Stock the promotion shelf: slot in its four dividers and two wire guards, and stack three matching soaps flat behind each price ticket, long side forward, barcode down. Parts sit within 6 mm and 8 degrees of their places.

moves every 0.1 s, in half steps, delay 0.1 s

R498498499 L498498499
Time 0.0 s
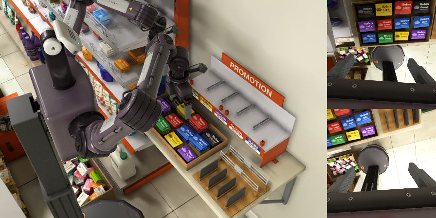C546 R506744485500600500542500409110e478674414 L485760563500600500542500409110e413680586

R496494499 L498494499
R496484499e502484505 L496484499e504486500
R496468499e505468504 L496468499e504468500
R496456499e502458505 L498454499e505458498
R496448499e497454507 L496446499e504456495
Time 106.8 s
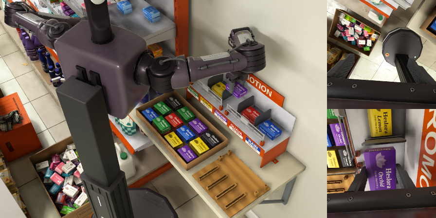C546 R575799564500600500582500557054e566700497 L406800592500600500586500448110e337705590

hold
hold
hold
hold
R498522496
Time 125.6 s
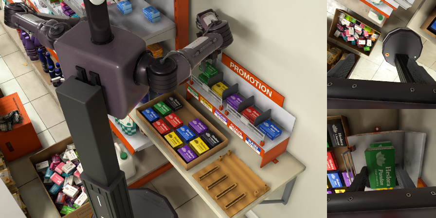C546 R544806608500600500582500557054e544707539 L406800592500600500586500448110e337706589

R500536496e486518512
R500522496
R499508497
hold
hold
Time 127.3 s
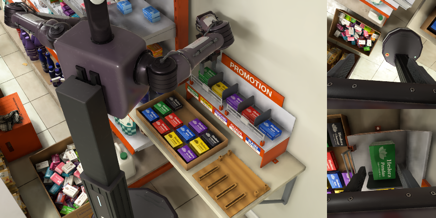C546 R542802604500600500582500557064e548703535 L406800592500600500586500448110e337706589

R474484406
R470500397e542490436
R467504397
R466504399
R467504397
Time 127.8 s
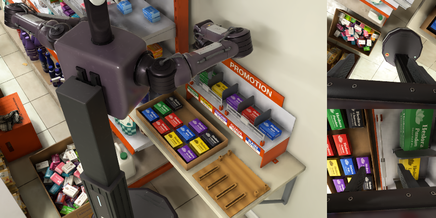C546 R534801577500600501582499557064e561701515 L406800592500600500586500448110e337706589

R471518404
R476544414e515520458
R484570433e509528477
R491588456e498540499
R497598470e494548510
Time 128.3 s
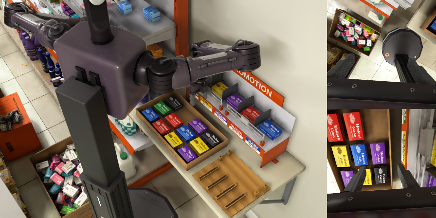C546 R529816557500600500582500557064e564707505 L406800591500600500586500448110e337706590

R498600480e491552516
R499588486e491544516
R501568491
R500542496
R498516496
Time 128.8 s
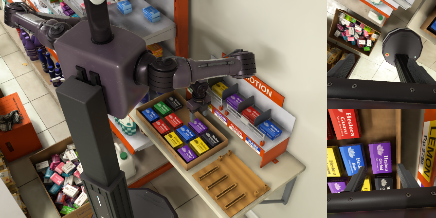C546 R529837554500600500582500557064e562718508 L406800592500600500586500448110e337706590

hold
hold
R501500498
hold
R499508497
R498524499500498500500
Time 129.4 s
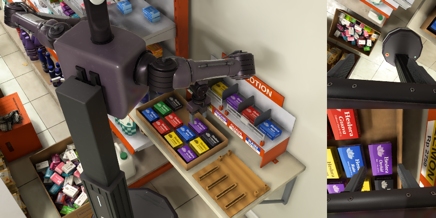C546 R529838554500600500582500557064e562719509 L406800592500600500586500448110e337706590

R498536499
R498542499
R501540498
R500536500
R498524499
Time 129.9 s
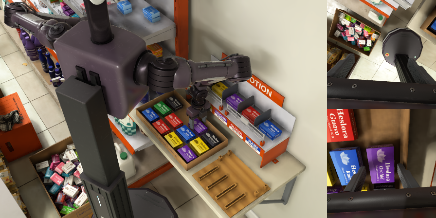C546 R528848554500600500582500557064e559726512 L406800592500600500586500448110e337706590

R499510497
hold
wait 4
R500498500
hold
R498498499
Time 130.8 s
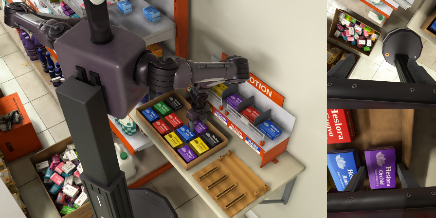C546 R528851554500600500582500557064e559727512 L406800592500600500586500448110e337706590

hold
hold
R501498498500500500487
hold
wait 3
R499500497
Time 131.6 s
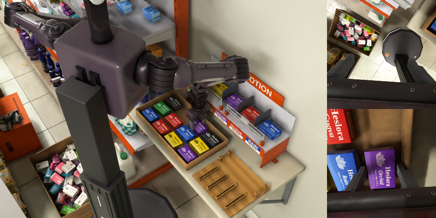C546 R528851554500600500582500557054e559727512 L406800592500600500586500448110e337706590

R499496497
R499478497
R501454498
R501430498
R501414498
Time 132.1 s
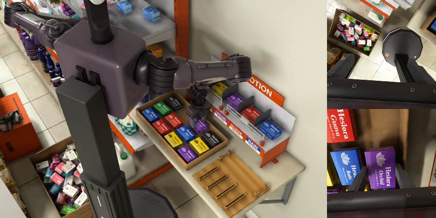C546 R528841554500600500582500557054e561722509 L406800592500600500586500448110e337706590

R504402498
R510398494
R520398493e516444465
R530400492
R536402491
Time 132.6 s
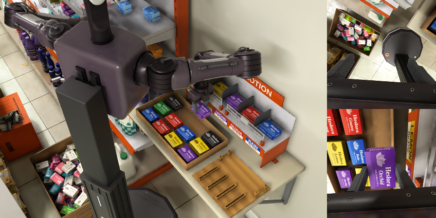C546 R533814553500600500582500557054e566707498 L406800592500600500586500448110e337706589

R541406494
R559424502
R576446512
R590474525e499482497
R597494532
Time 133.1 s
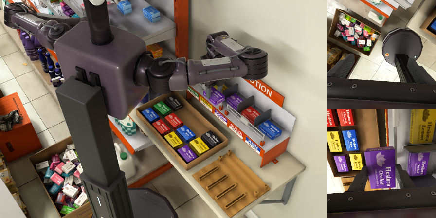C546 R551796556500600500582500557054e567700489 L406800591500600500586500448110e337706590

R597502532
R592506529
R575504523
R554500515
R528498507
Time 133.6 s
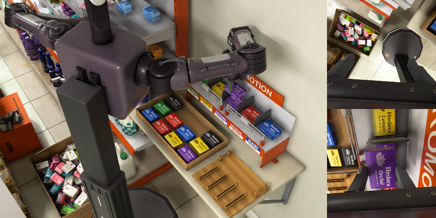C546 R574797564499600500582501557054e566700495 L406800592500600500586500448110e337707589

hold
hold
hold
hold
hold
R498526499500502500500
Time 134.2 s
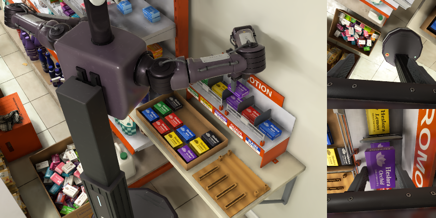C546 R575797564500600500582500557054e566700496 L406800592500600500586500448110e337707589

R497552498
R498558496e497522521
R499550497501500498500e498514520
R498536499
R499522497
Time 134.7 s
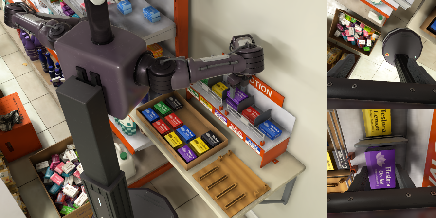C546 R574810564500600500582500557054e566705500 L406800592500600500586500448110e337706590

R498510499
hold
hold
hold
R499502497500500500510
hold
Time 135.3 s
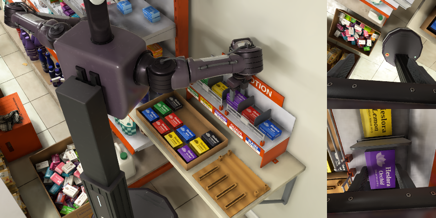C546 R574812564500600500582500557054e566706500 L406800592500600500586500448110e337706590

hold
hold
hold
hold
R497484498
R497460498
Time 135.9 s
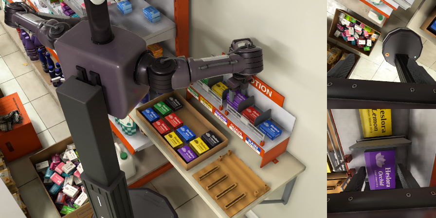C546 R574812564500600500582500557064e566705500 L406800592500600500586500448110e337706590

R488446488
R469446470500502500500
R450460455
R435484441500502500500
R428502432
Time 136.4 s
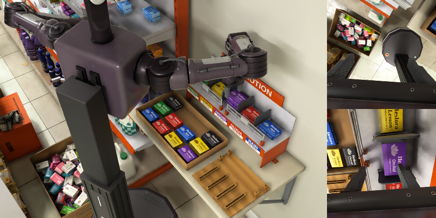C546 R564801555501600500583499556064e567702487 L406800592500600500586500448110e337706590

R425506430499502502500e500500453
R426516436499504502500
R431532439
R437552445500502500500
R447566453
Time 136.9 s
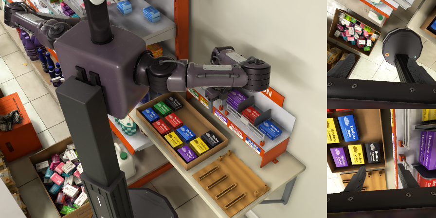C546 R545808538501600500584500554064e567705477 L406800592500600500586500448110e337706590

R452576456500502500500
R454578457
R454576459
R456576460502502501500
R461568463e494542506
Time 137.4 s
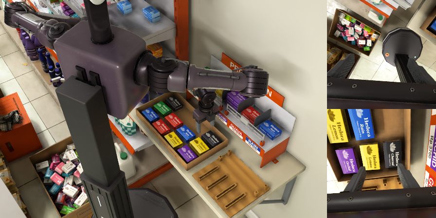C546 R532830527500600500585500552064e567714479 L406800592500600500586500448110e337706590

R469552470e495538497
R481530482500500500500e496526500
R492510493e497512501
hold
R499500497
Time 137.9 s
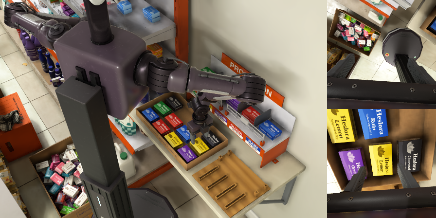C546 R528838523500600500585500552064e566720478 L406800592500600500586500448110e337706590

hold
R499510497
R498528499
R498542499
R498546496
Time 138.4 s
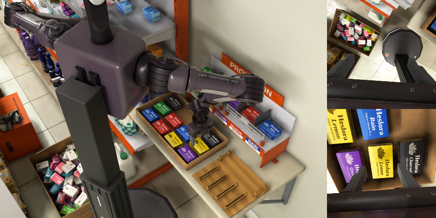C546 R528844523500600500585500552064e565723481 L406800592500600500586500448110e337706590

R499544497
R498540499
R498530499
hold
hold
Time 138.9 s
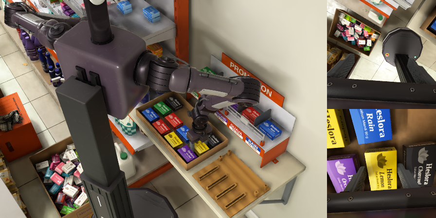C546 R528853523500600500585500552064e564728485 L406800592500600500586500448110e337706590

R499498497
hold
R499500497502500501487
hold
R501498498500500500500
hold
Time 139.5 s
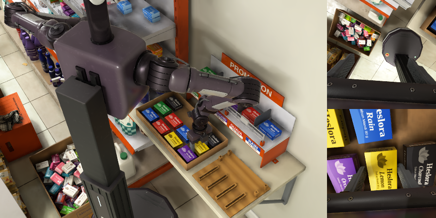C546 R528853523500600500585500552064e564728484 L406800592500600500586500448110e337706590

hold
R498500499
R498488499e502492504
R498468499e506480494
R500444500e508470482
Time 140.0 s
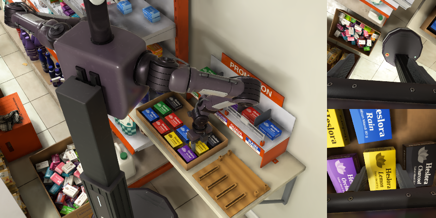C546 R528851523500600500585500552054e564726483 L406800592500600500586500448110e337706590

R501422503
R509412517
R520412537500498500500
R526418550
R529420557498496499500
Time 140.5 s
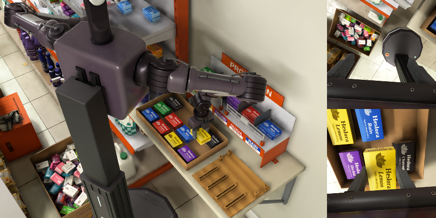C546 R531829529500600501585500553054e566716478 L406800591500600500586500448110e337706590

R530420559e505470526
R530420559500496500500e503466530
R530420559
R529422561500498500500
R533434566500498500500
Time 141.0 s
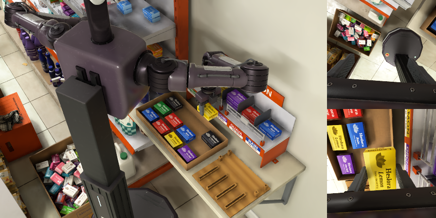C546 R539807546500600500583500555054e567708485 L406800592500600500586500448110e337706590

R538452578500498500500
R543472585
R544490591e486486580
R544502591e482478587
R545504589e474488589
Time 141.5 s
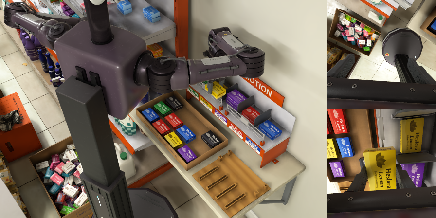C546 R551798569500600500583501556054e565703504 L406800592500600500586500448110e337706590

R541502577e473498577 Le502498504
R530500559
R518500536
R507502511
hold
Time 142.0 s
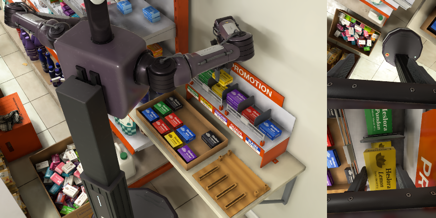C546 R559799586500600500583500556054e560703517 L406800592500600500586500448110e337706589

hold
hold
hold
R501524498500498500500
R502550497498498499500
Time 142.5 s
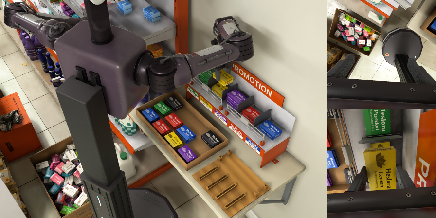C546 R559800586500600500583500556054e560704517 L406800592500600500586500448110e337706589

R500558496
R499550497
R499536497
R499522497
R499510497
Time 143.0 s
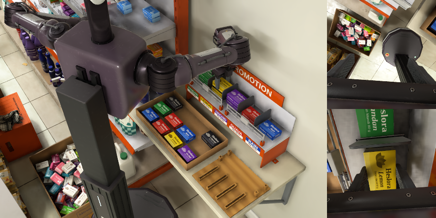C546 R560814586500600499582500557054e558711520 L406800592500600500586500448110e337706589

hold
hold
hold
R499502497500500500510
hold
hold
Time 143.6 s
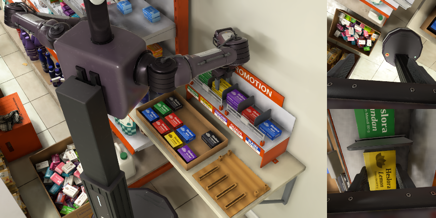C546 R560814586500600499582500557054e558711520 L406800592500600500586500448110e337706590

hold
R499500497
hold
R499482495
R500458496
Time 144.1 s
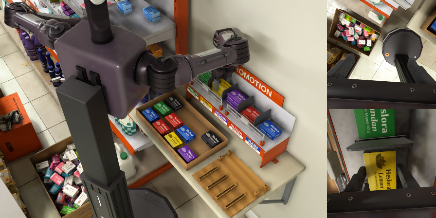C546 R559813586500600499582500557064e558710520 L406800592500600500586500448110e337706589

R492440490
R476434477e514466476
R459450460e517470466
R439478441e516486461
R428500430
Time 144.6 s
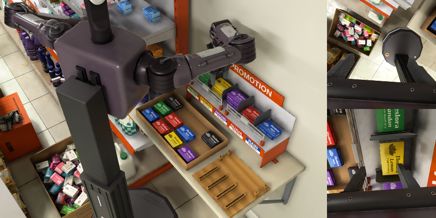C546 R551800578501600500582500557064e563703511 L406800592500600500586500448110e337706589

R424506428
R427514431
R431530436
R438550440
R445566447e500528500
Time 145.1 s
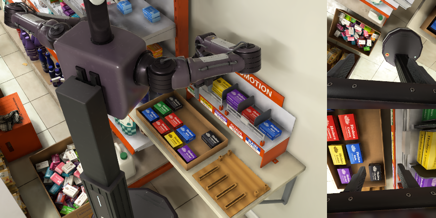C546 R531808560501600499582500557064e565708502 L406800592500600500586500448110e337706590

R451576453502498501500
R452578456
R453580454
R455578455
R460568461
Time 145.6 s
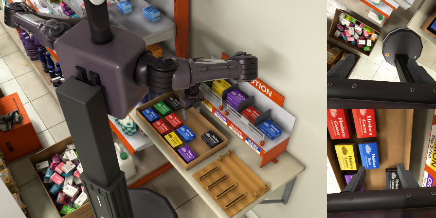C546 R518830548500600500582500558064e563720504 L406800592500600500586500448110e337706590

R470552468e488530512
R479532481
R492514490
R499502497
hold
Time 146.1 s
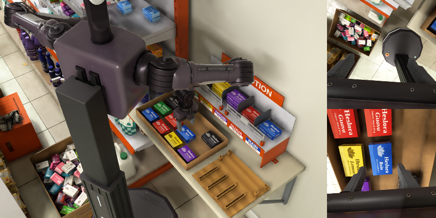C546 R513838543500600500582500558064e561725506 L406800592500600500586500448110e337706590

hold
R501518498
R500540500
R498548499
R501546498
R501542498
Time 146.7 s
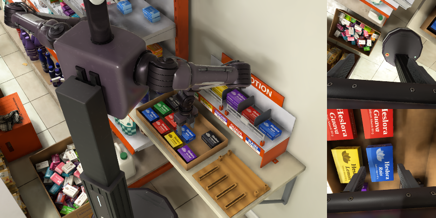C546 R513848544500600500582500558064e559730508 L406800592500600500586500448110e337706590

R499536497
R499520497
hold
hold
hold
R501500498499500502487
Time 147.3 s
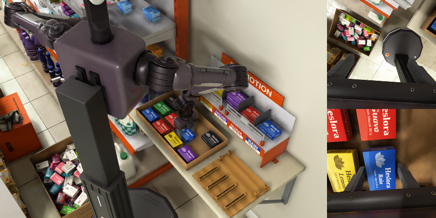C546 R513853543500600500582500558064e558733508 L406800592500600500586500448110e337706590

Re500494507
hold
R498498499
hold
hold
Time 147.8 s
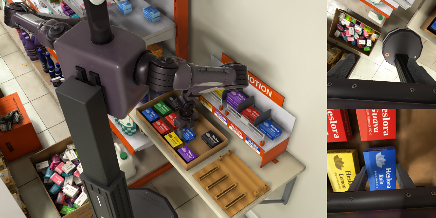C546 R513853544500600499582501558054e558732509 L406800592500600500586500448110e337706590

R499488497
R499468497
R504444498
R507424495
R523416493
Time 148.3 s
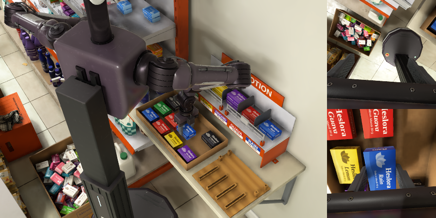C546 R514841543500600499582501558054e561727506 L406800592500600500586500448110e337706590

R548422486e526446452
R565428480e526442436
R573430478e520448426
R576432477e513454422
R575432479e508458423
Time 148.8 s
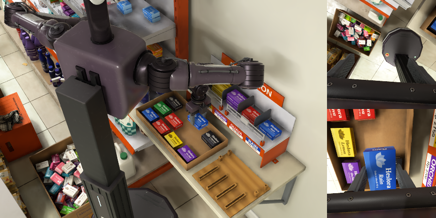C546 R531821539499600500582501558054e567712487 L406800592500600500586500448110e337706590

R575432479e501464427
R572432480
R573434478501502498500
R578438478
R583450477
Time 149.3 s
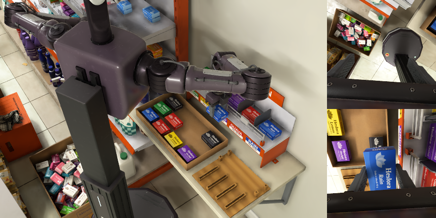C546 R552802533500600500582500557054e565705466 L406800592500600500586500448110e337706590

R591466475498500499500
R595482472
R597496473
R597502473
R597504473
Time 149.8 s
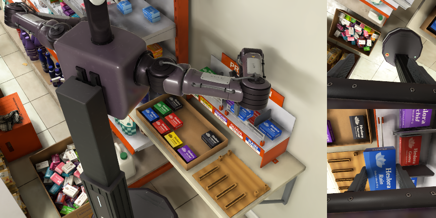C546 R579798526500600500582501557054e563705459 L406800592500600500586500448110e337706590

R597502473
R597502473e507492520
R584502475
R566500483
R539500488
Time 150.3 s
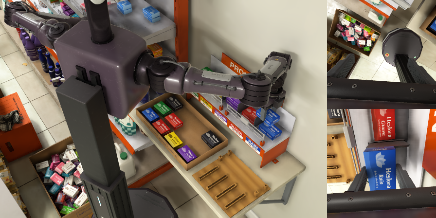C546 R604800520500600500582501557054e564704463 L407800592500600500586500448110e338705590

hold
R499496497
hold
hold
hold
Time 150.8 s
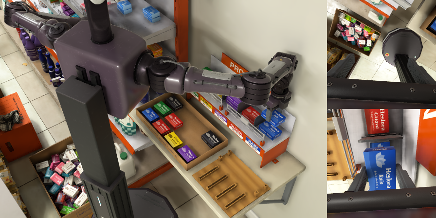C546 R606799519500600500582500557054e564705464 L406800591500600500586500448110e337705590

hold
R495498501
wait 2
R497498498
hold
R497502498
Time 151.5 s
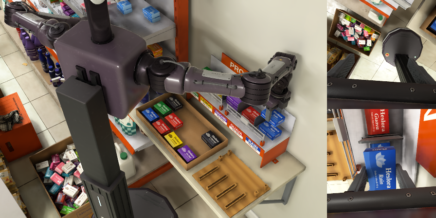C546 R605800519500600500582500557054e564705464 L406800591500600500586500448110e337705590

R498524496
R498546496
R498552496
R498548499
R498534499
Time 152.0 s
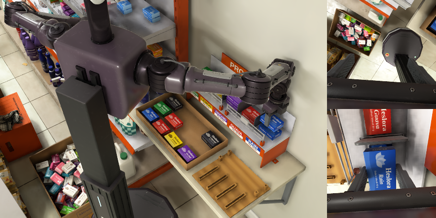C546 R605810519500600499582500557054e565707467 L406800591500600500586500448110e337705590

R497520498
R497508498
hold
hold
hold
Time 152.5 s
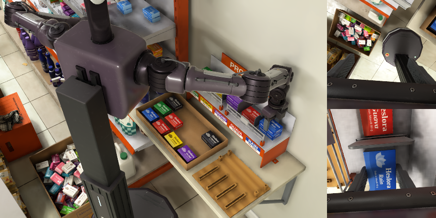C546 R605814519500600499582500557054e565708468 L406800591500600500586500448110e337705590

R497500498500500500510
hold
hold
hold
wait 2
R498494499
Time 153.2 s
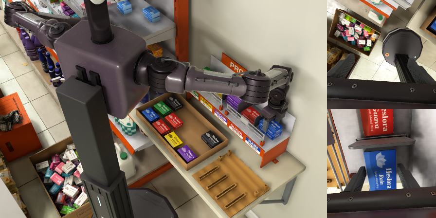C546 R605814519500600499582500557064e565708468 L406800591500600500586500448110e337705590

R498470499
R496446500
R476436498
R452440495500502500500
R425464493
